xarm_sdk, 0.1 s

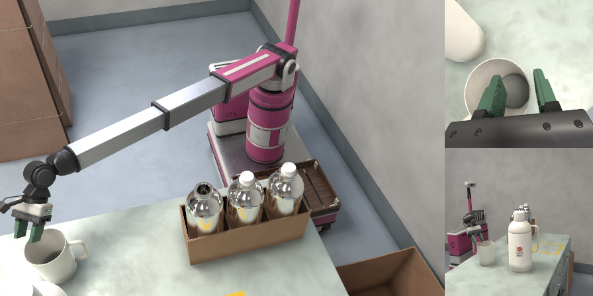R 661 -1043 984, 63 -38 -68, -55 -84 -4, 42. Camera 1358 -646 1997, -65 18 -74, 26 97 0
arm.set_servo_cartesian([660.7, -1043.1, 983.8, -176.6, -47.0, -35.7])
arm.set_gripper_position(376)

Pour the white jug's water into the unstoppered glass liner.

arm.set_servo_cartesian([663.0, -1047.9, 978.1, -176.6, -47.0, -35.7])
